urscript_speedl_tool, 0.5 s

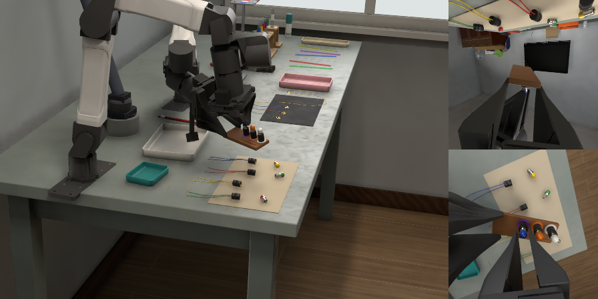R 62 572 1568, 18 98 12, 90 -11 -42, 16. L 31 607 1599, 69 22 -69, 72 -24 65, 41. Camera 714, 1 38 92, 100 -3 0

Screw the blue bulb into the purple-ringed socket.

speedl(in_tool([0.002, 0.001, 0.004, 0.01, 0.00, -1.15]), a=5) # right
rq_move(191) # right
speedl(in_tool([-0.001, 0.000, 0.000, 0.00, 0.00, 0.00]), a=5) # left
rq_move(150) # left
